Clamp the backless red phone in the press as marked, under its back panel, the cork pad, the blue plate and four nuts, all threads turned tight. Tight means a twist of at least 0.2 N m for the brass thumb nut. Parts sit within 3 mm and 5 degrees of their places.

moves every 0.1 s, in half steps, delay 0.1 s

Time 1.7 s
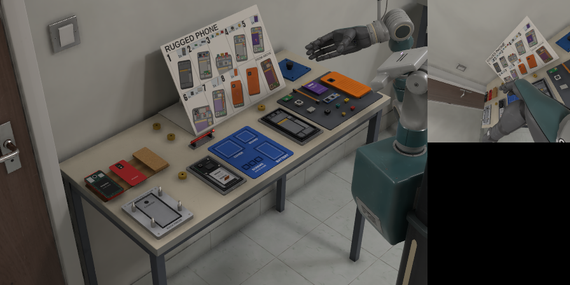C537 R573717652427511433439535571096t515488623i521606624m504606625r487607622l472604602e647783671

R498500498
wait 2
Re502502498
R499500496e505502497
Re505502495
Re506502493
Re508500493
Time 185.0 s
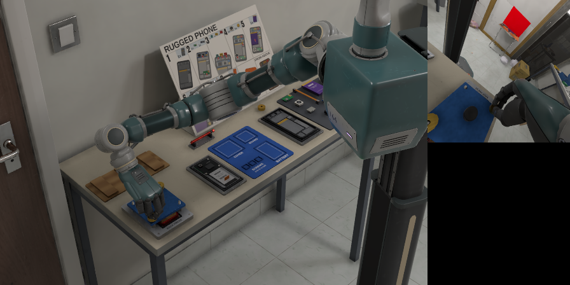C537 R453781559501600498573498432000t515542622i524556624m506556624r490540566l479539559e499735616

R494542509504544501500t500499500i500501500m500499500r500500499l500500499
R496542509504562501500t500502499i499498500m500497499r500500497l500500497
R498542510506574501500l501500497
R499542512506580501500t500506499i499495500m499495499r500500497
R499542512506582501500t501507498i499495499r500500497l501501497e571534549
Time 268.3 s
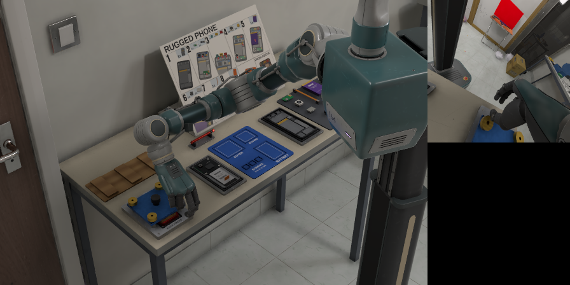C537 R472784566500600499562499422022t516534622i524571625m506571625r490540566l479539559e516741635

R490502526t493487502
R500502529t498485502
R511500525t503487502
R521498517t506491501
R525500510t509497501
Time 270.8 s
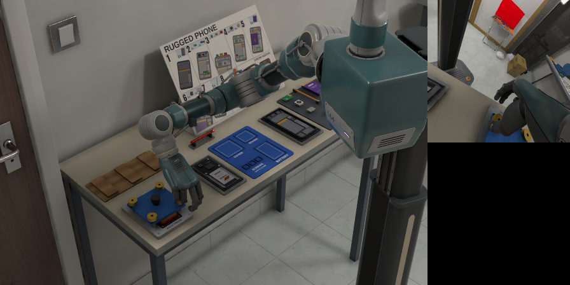C537 R477784571500600500562500422042t519514625i524571625m506571625r490540566l479539559e520741640

R501498476t501511499
R493498476t498512499
R484498482t496509499
R478500487
R476500499t492500500
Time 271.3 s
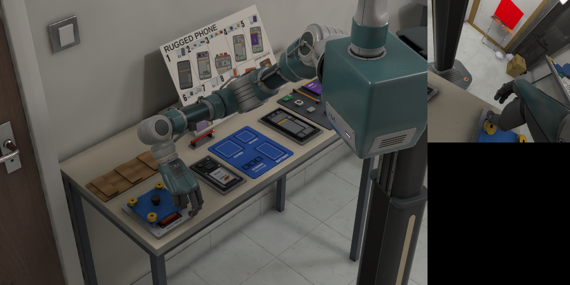C537 R475784567500600500562499422026t525529623i524571625m506571625r490540566l479539559e518742636

R477500509t490496501
R482502518t489491502
R488502524t490487503
R498502528t494483503
R508502528t499480503
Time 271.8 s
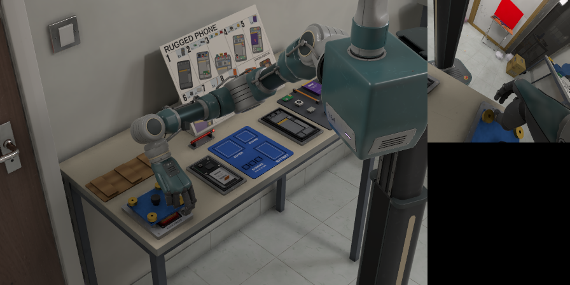C537 R471784568500600499563499422020t509535622i524571625m506571625r490540566l479539559e516742635

R518502522t503481503
R526500514t507487502
R526498502t511496502
R523500491t511503501
R516500481t509507500
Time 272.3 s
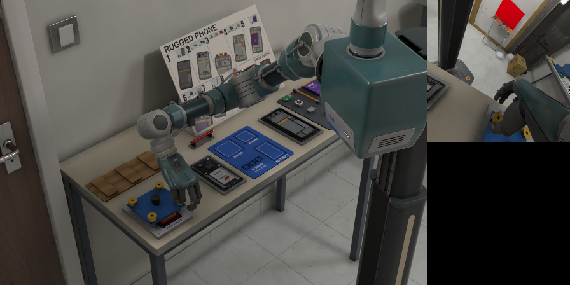C537 R476784572500600500562500422045t513510625i524571625m506571625r490540566l479539559e520741640

R511500478t506510499
R501498476t501512499
R493498476t498513499
R484498482t496511499
R479498485t490510499
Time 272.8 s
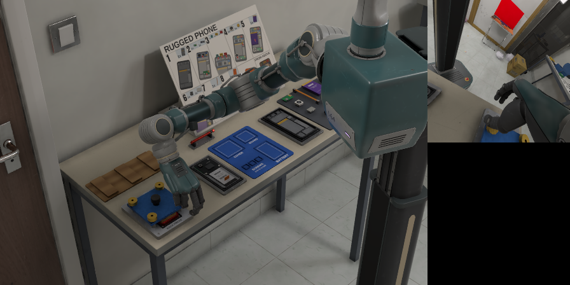C537 R476784568501600500562500422035t528520625i524571625m506571625r490540566l479539559e519742637

R475498494t487505499
R476500507t487498500
R482502518t489494501
R488500524t492490502
R494500519t496487503
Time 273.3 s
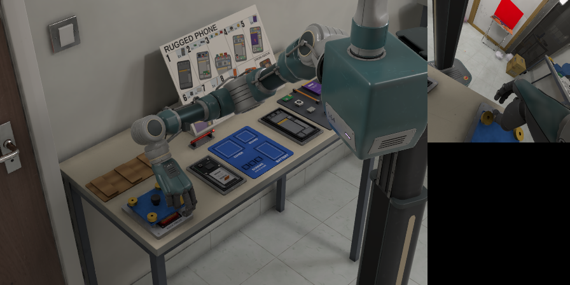C537 R471784568500600499563499422020t511535622i524571625m506571625r490540566l479539559e516742635

Rt500485503
Rt504486502
Rt506490501
R503500505t508494501
R508500510t508498501
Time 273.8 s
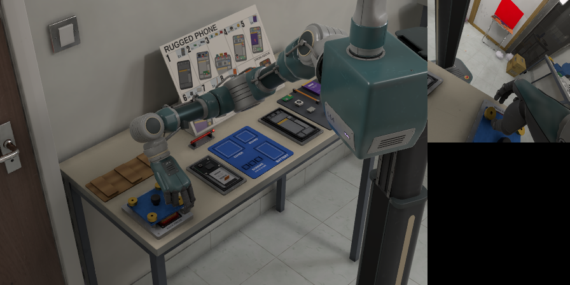C537 R471784570500600499562499422038t510518624i524571625m506571625r490540566l479539559e516741636

R513498515t507501501
R518498512t506504500
R523500505t504507500
R523498497t502508499
R521498490t500508499
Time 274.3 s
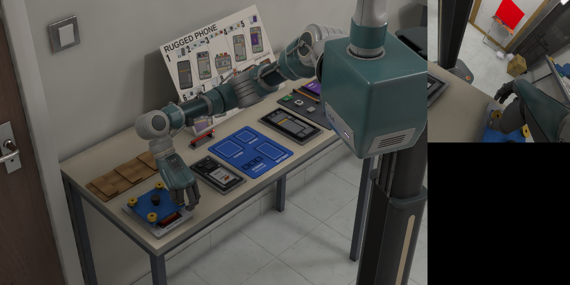C537 R474784573500600500562500422039t518517625i524571625m506571625r490540566l479539559e519741639

R516498481t499508499
R512500476t497508499
R502500474t496508499
R493498476t494506499
R497492477t492503499
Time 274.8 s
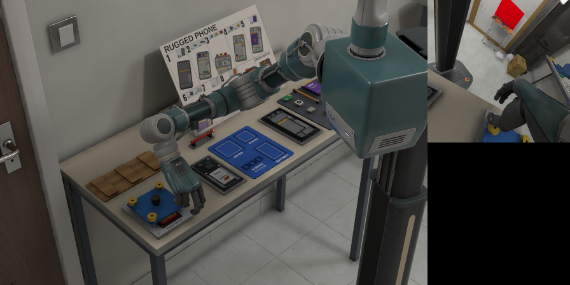C537 R477784568500600500562500422027t520528624i524571625m506571625r490540566l479539559e519742637

R505490479t492499499
R489492483t497497500
R465496492t501496501
R456498513t502496501
R464498533
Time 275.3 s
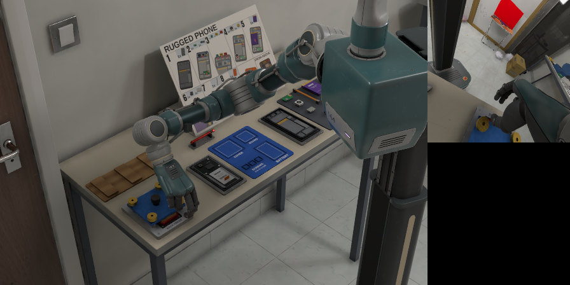C537 R471783565500600499563499422031t514524624i524571625m506571625r490540566l479539559e515742633

R488498546
R508498547
R514498530
R508498512
hold
